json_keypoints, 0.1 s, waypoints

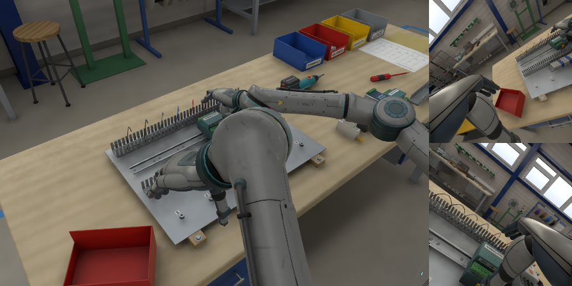R 822 -207 94, 40 -2 -92, 90 -21 39, 93, tips 15 -10 122, 21 103 119, 4 105 123, -13 105 119, -28 102 98. L 490 234 326, 0 0 -100, -100 -5 0, 93, tips 15 10 122, 21 -103 119, 4 -105 123, -13 -106 119, -28 -102 98. Camera 241 479 766, 48 -57 -67, -77 -64 0
{"right": {"points": [774.3, -204.6, 203.7, 771.3, -194.9, 71.4, 872.7, -218.5, 115.8], "thumb": [14.8, -9.8, 122.0], "index": [21.3, 103.4, 119.0], "middle": [3.9, 105.1, 122.9], "ring": [-12.5, 105.4, 119.4], "little": [-28.4, 101.5, 98.4]}, "left": {"points": [490.1, 234.0, 446.5, 433.7, 231.0, 326.4, 546.7, 236.9, 326.5], "thumb": [15.0, 9.7, 122.0], "index": [21.3, -103.4, 119.1], "middle": [4.0, -104.9, 122.9], "ring": [-12.6, -105.6, 119.4], "little": [-28.3, -101.5, 98.4]}}

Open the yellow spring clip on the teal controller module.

{"right": {"points": [777.6, -208.1, 188.2, 774.7, -198.3, 55.9, 876.0, -222.0, 100.3], "thumb": [14.8, -9.7, 122.0], "index": [21.3, 103.4, 119.1], "ring": [-12.6, 105.3, 119.5]}, "left": {"points": [490.2, 234.1, 446.3, 433.9, 231.1, 326.3, 546.8, 236.9, 326.4]}}
